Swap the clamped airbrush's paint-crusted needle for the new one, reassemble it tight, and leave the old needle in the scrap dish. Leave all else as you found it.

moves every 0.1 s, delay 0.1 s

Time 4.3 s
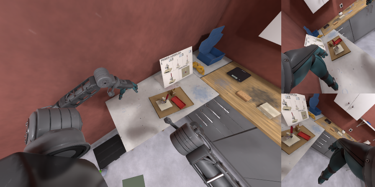C556 R557636283501600500587499549096t515488623i521606624m504606625r487607622e579594191 L481640346500600501413501450096t515512623i521394624m504394625r487393622e385624294 E560555

hold
R500498500 L500498500
R500493500e500493500 L500493500e500493500
R500485500e500485500 L500485500e500485500
R500478500e500478500 L500478500e500479501
R500473500e500477501 L500473500e501478503
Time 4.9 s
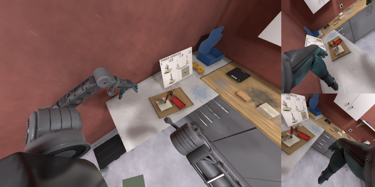C556 R557634283501600500587499549096t515488623i521606624m504606625r487607622e579593191 L481638346500600501413501450096t515512623i521394624m504394625r487393622e385623294 E560555

R500475500e500477501 L500475500e501478502
R500478501e500478500 L500478500e500478501
R500480500e500480500 L500480500e500479500
R500479500e500479500 L500479500e500479500
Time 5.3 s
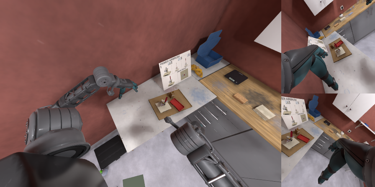C555 R554627281501600500587499549096t515488623i521606624m504606625r487607622e576586189 L478631344500600501413501451096t515512623i521394624m504394625r487393622e382617293 E560555

R500479500e500479500 L500479500e500479500
R500480500e500480500 L500480500e500479500
R500479500e500480500 L500479500e500479500
R500479500e500479500 L500479500e500479500
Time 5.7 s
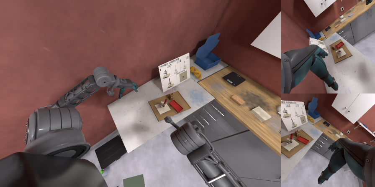C555 R557634284501600500587499549096t515488623i521606624m504606625r487607622e579593192 L480637346500600501413501450096t515512623i521394624m504394625r487393622e385623296 E560555

R500480500e500479500 L500480500e500479499
R500482500e500480499 L500482500e500479498
R500487500e499482499 L500486500e500480496
R500494500
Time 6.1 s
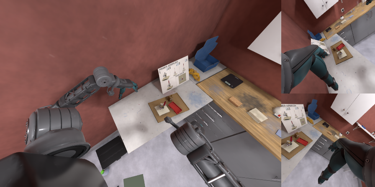C555 R560633281501600500587499549096t515488623i521606624m504606625r487607622e582593189 L483637343500600501413501450096t515512623i521394624m504394625r487393622e387623292 E560555

hold
hold
R500498500
hold
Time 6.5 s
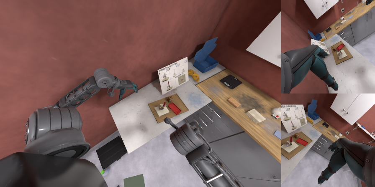C555 R553635283501600500588499548096t515488623i521606624m504606625r487607622e574593191 L478638346500600501413501451096t515512623i521394624m504394625r487393622e381623295 E560555

hold
Lr500501500
Li501500500m501500500r500518501
Li502500500r501547490
Li502500500m502500500r502562461
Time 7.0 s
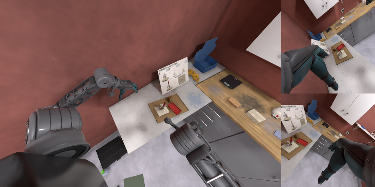C555 R553634283501600500588499548096t515488623i521606624m504606625r487607622e574593191 L478638346500600501413501451096t515512623i521394624m504394625r487399622e381623295 E560555

Lr502542450
Lr502516459
Lr501502481
hold
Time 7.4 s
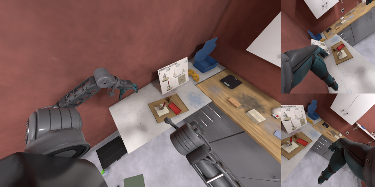C555 R553634283501600500588499548096t515488623i521606624m504606625r487607622e574593191 L478638346500600501413501451096t515512623i523394624m506394625r490459573e381623295 E560555

Lr500500498
Rr500499500
Ri501500500m501500500r500482501
Ri502500500r501452490
Ri502500500m502500500r502438461
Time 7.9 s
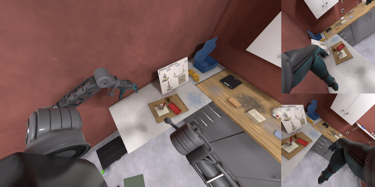C555 R553634283501600500588499548096t515488623i521606624m504606625r487601622e574593191 L478638346500600501413501451096t515512623i523394624m506394625r490460566e381623295 E560555

Rr502458450
hold
Rr501499482
Rr500500492
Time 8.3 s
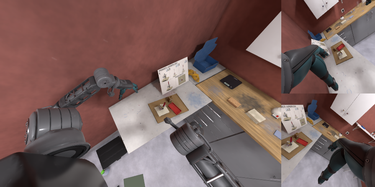C555 R553634283501600500588499548096t515488623i523606624m506606625r490540574e574593191 L478638346500600501413501451096t515512623i523394624m506394625r490460566e381623295 E560555

hold
B502500503
B506500509
B512500517
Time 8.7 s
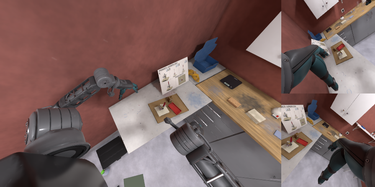C555 R553634284501600500587499548096t515488623i523606624m506606625r490540567e574593191 L477638346500600501413501451096t515512623i523394624m506394625r490460566e381623295 E560555

B517500525
B523499533
B528499540
B534498547
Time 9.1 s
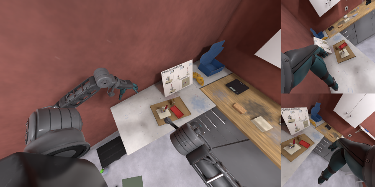C555 R556633284501600500586499550096t515488623i523606624m506606625r490540566e579592192 L479637345500600501414501449096t515512623i523394624m506394625r490460566e384622292 E560555

B540496553
B545494560
B550492565
B554488570
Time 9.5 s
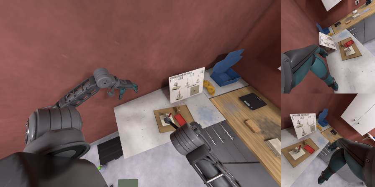C555 R557633287501600500586499551096t515488623i523606624m506606625r490540566e581592195 L480637348501600501414501449096t515512623i523394624m506394625r490460566e385622294 E560555

B559484574
B563480579
B565475582
B566470585
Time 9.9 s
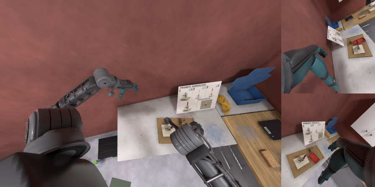C555 R558635286501600500586499551096t515488623i523606624m506606625r490540566e582594194 L480639346501600501414501448096t515512623i523394624m506394625r490460566e386623292 E560555

B567465587
B566460588
B564456589
L500500500 B561452589
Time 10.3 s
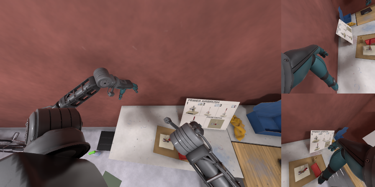C555 R558634290501600500586499551096t515488623i523606624m506606625r490540566e582592198 L481637351501600501414501448096t515512623i523394624m506394625r490460566e386622296 E560555

B557448588
B553446586
B548445584
B542445582
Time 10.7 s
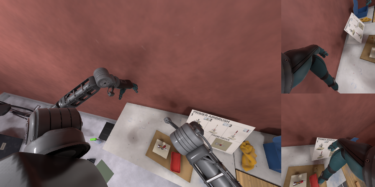C555 R561633289501600500585500552096t515488623i523606624m506606625r490540566e586592197 L483637348501600501415501447096t515512623i523394624m506394625r490460566e389622293 E560555

B536446578
B531448574
B525451569
B521455565
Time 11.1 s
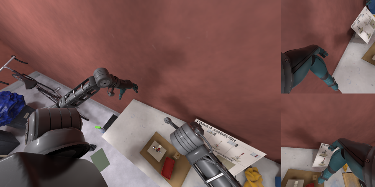C555 R552633283501600500586500551096t515488623i523606624m506606625r490540566e576592191 L474637343501600501415501448096t515512623i523394624m506394625r490460566e380621289 E560555

B517459559
B513463552
B509468545
B507474539
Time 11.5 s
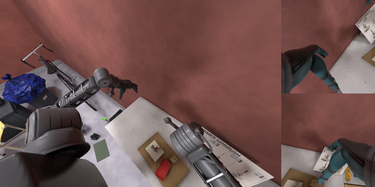C555 R556635285501600500587500550096t515488623i523606624m506606625r490540566e578594193 L479639346501600501414501449096t515512623i523394624m506394625r490460566e383624294 E560555

B505479532
B503484524
B502489516
B501494509
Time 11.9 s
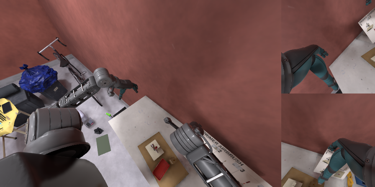C555 R560635283501600500587499549096t515488623i523606624m506606625r490540566e582593191 L483638345501600501413501450096t515512623i523394624m506394625r490460566e387623293 E560555

hold
hold
hold
hold
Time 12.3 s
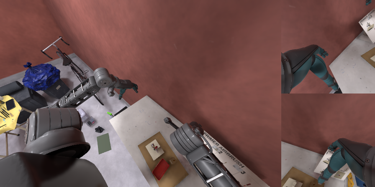C555 R560635283501600500587499549096t515488623i523606624m506606625r490540566e581593191 L484638346500600501413501451096t515512623i523394624m506394625r490460566e388623295 E560555

hold
E491502
E467508
E433517
E399526
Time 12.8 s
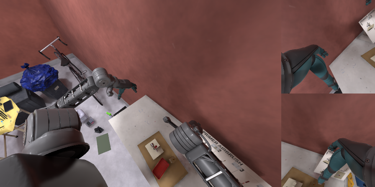C556 R559635284501600500587499550096t515488623i523606624m506606625r490540566e582593192 L482638346500600501414501449096t515512623i523394624m506394625r490460566e387623293 E558556

E373532
E360535
E362534
E380530
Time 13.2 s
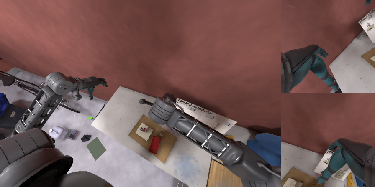C561 R530631303501600500560499580096t515488623i523606624m506606625r490540566e587590228 L435635329500600501441501419096t515512623i523394624m506394625r490460566e368620243 E532562

E412522
hold
hold
hold
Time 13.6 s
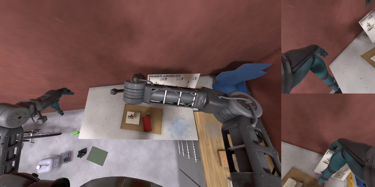C568 R496630309500600501516499599096t515488623i523606624m506606625r490540566e582588268 L400634288500600501485501401096t515512623i523394624m506394625r490460566e380618181 E508568

hold
hold
hold
hold
R506504496500496500500t500509501i500488501m500491500 L505502500500507500500t500491501i500512501m500509500
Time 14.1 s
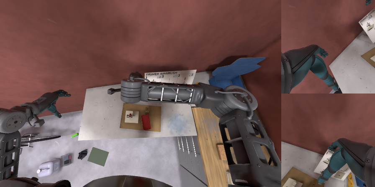C569 R491630312500600501512499599096t515488623i523606624m506606625r490540566e578589275 L395634287500600501489501401096t515512623i523394624m506394625r490460566e381619179 E506569

R513508492500491500500t500512501i500485501m500488500 L511506500500516500500t500488501i500515501m500512500
R525516485500483500500t500514501i500487500m500488500 L520511499500530500500t500486501i501513500m500512500
R534522479500477500500t500512500i501489500m500488500 L528515498500542499500t500488500i501511500m500512500
R542527474500473500500t500512500i501488500m500488500e564500465 L534518498500550499500t500488500i500512500m500512500
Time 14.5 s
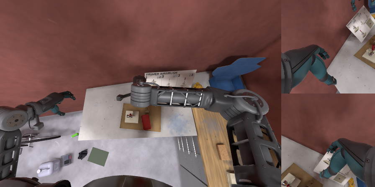C569 R497635308500600501495499600075t515502624i523590625m506593625r490540566e586590272 L401637287499600501460501408075t515498624i524410625m506407625r490460566e379617180 E506569

R544528473500471501500t500512500i500488500m500488500e564495458 L536518499500554499500t500488500i500512500m500512500
R544527473500469501500t500511500i500488500m500488500 L536518499500555499500t500489500i500512500m500512500
R544527473499470501500t500510500i500488500m500488500 L536518499500555499500t500490500i500505500m500512500
R541526474499472500500t500509500i500489500m500488500 L534517499501551499500t500491500i500505500m500505500
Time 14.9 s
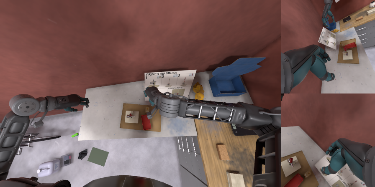C569 R515646297500600501455499589045t515516624i524574625m506577625r490540566e612589256 L416645286500600500408500460045t515484624i524426625m506423625r490460566e368611192 E506569

R538525477500474500500t500509500i500494500m500493500 L531516500501547499500t500498500i500503500m500505500e484483558
R534523479500476500500t500505500i500497500m500495500 L528515498500543499500t500497500e492489556
R533521481499478501500t500504500m500497500 L526514499500540499500t500494499i499504499m500505499r500500499e505506551
R531520482499480500500t500502499i500498499 L525513499500538499500t500498500i500501500m500501500r500500499e516521545
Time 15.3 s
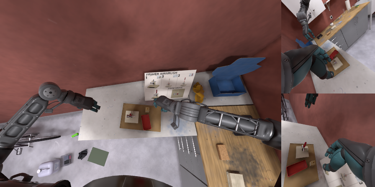C569 R530656287500600501426499568026t515525625i524565626m506567625r490540566e627584237 L428652286501600500403501524034t515478624i524429625m506429625r490460566e361604215 E506569

R531521482500480500500t501510497i499495498m500495498r500500498 L529514499500541499500r499500500e527531546
R531526481500479500500t500504499i500498500m500498499r500500499 L532516499501547500500r500500501e536533549
R531529482500479500500t501508499i499497500m500496499r500500498 L536518499501552500500i500499500
R529529483500480500500t501511497i499495499m500495498r500500497 L537518499501554500500
